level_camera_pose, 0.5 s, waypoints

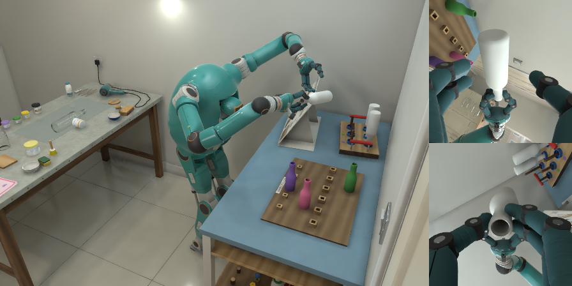R 374 649 1425, 85 15 50, -32 91 28, 15, tips 0 -17 145, 12 13 146, -12 17 146. L 459 630 1582, 25 37 -89, 32 -90 -28, 71, tips 0 44 145, 12 -44 146, -12 -43 146. Base. Camera 1037, -1 51 86, 100 1 0
R594662606585515550468591528015t500500500i500500500m500500500 L615658645525537411532410472071t500500500i500500500m500500500 B500500500

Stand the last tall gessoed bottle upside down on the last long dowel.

R594662607585514551468591528000t500522490i500485495m500482493 L616660643521536409534410472071t500501500m500499500
